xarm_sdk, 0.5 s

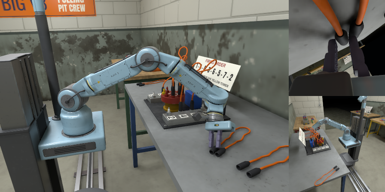R 583 -365 870, -37 -56 -74, 47 -80 37, 18. Base. Camera 195 -924 1297, 21 92 -33, 97 -23 -3
arm.set_servo_cartesian([583.5, -364.6, 870.1, 153.2, 34.1, 14.9])
arm.set_gripper_position(218)
base.move(0.0, 0.0, 0.0)

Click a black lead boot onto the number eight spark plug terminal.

arm.set_servo_cartesian([584.6, -366.7, 871.9, 153.2, 34.1, 14.6])
arm.set_gripper_position(164)
base.move(0.0, 0.2, 0.0)
